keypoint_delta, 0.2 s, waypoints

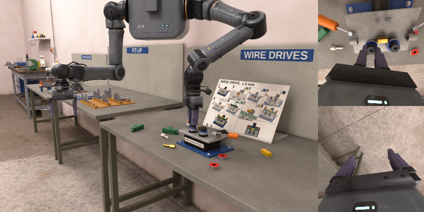R -471 305 1250, 0 100 -4, -92 -2 -40, 94. L 152 322 1152, 0 100 0, 34 0 -94, 25. Base. Camera 442, 0 21 98, 100 1 0

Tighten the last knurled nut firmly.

R500500500 L501501499491500524509500478 B500500500
